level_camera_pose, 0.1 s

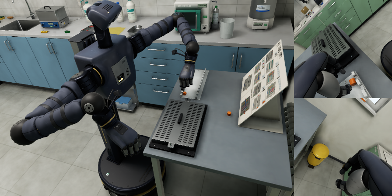R -131 624 506, 0 100 0, 86 0 -52, 5, tips 15 33 124, 16 61 125, 6 44 74, -10 40 66, -21 39 59. L 119 764 1044, 0 100 0, 45 0 89, 16, tips 15 -25 125, 15 -68 125, 6 -43 74, -10 -40 66, -21 -39 59. Base. Camera 1707, -8 61 79, 99 13 0
R467656376500600500586500448005t500500500i500500500m500500500r500500500l500500500 L530691511500600500545500589016t500500500i500500500m500500500r500500500l500500500 B500500500

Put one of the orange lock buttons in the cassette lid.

Rm500501499r500501499 L530692511500600500545500589016m500501499
